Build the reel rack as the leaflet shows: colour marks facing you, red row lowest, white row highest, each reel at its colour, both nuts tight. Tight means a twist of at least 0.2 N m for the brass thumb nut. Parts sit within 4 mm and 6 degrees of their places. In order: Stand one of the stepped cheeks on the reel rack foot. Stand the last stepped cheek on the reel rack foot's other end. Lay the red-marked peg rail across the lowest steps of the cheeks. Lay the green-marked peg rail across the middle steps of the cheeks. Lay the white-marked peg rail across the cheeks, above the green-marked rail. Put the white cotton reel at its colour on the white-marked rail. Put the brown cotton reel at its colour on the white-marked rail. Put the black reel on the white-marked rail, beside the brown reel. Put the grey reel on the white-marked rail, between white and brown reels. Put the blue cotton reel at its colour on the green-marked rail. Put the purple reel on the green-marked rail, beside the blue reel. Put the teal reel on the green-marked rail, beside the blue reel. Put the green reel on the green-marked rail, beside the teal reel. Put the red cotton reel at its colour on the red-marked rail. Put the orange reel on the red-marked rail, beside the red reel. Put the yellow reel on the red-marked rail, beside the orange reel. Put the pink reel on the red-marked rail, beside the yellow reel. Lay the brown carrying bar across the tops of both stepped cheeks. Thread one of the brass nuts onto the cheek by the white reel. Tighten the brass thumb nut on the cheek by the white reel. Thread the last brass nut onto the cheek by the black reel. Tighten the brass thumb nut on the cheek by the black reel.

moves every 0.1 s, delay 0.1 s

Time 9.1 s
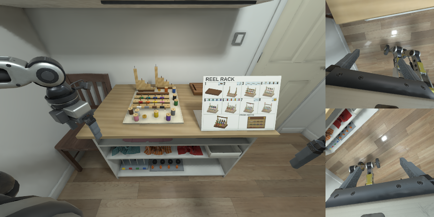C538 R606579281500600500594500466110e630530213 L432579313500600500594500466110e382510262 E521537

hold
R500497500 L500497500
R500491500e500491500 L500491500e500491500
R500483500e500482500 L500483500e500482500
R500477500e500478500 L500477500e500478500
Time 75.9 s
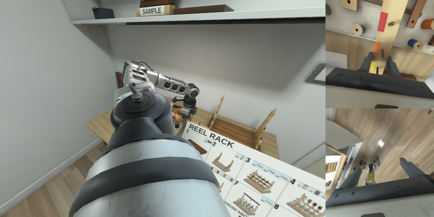C538 R602579167500600500519500402110e557530111 L539622372500600500556500583039e475539354 E580537

L548499479
L546499481
L539499483
L531499486
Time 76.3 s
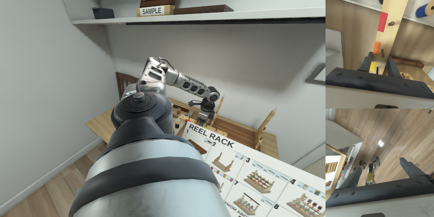C538 R602579167500600500519500402110e557530111 L562622362500600500556500583039e499537356 E580537

L519501491500499500500
L510503496e512498499
L504502499e505497500
hold
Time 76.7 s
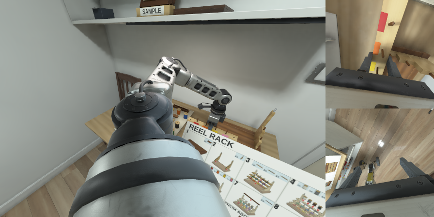C538 R602579167500600500519500402110e557530111 L569623359499600500555500583039e505536356 E580537

L500500500
hold
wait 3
L511500496
L524500491
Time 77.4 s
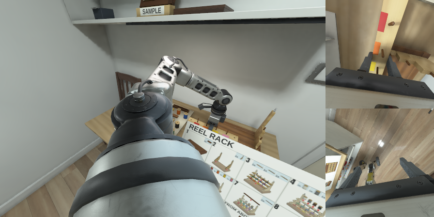C538 R602579167500600500519500402110e557530111 L570623359500600500555500583039e507536355 E580537

L533501488
L536501487500501499500
L537500486
L535501487e533502486
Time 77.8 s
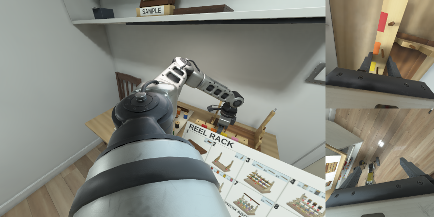C538 R602579167500600500519500402110e557530111 L583623354500600500556500583039e518537353 E580537

L530501489e528501486
L523500492
L515501495
L508503497
